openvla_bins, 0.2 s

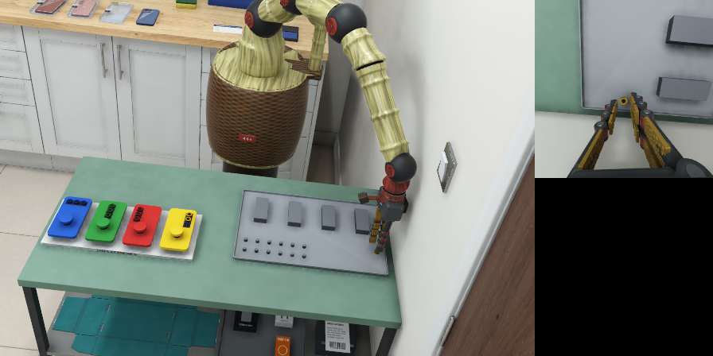R 330 188 1704, -9 78 62, -6 -62 78, 24. Base. Camera 1220, 9 -78 -62

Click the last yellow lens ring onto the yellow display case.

128 137 134 128 128 128 47 128 128 128
